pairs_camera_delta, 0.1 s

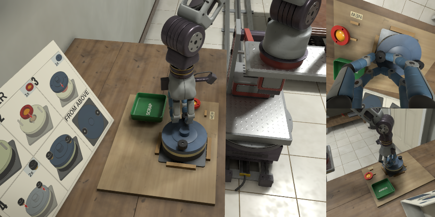R 47 20 910, 1 74 67, 15 66 -73, 18, tips 19 -17 146, 18 17 146, -18 6 142, -18 -6 142. Base. Camera 720, 0 -74 -67

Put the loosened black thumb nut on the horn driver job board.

position x=+1 y=+2 z=-4 rotation rx=+0.0 ry=-11.1 rz=-10.1 grip=-14 thumb thumb_x=+0 thumb_y=+16 thumb_z=-7 index index_x=+0 index_y=-22 index_z=-9 middle middle_x=+0 middle_y=-9 middle_z=-5 ring ring_x=+0 ring_y=+10 ring_z=-5
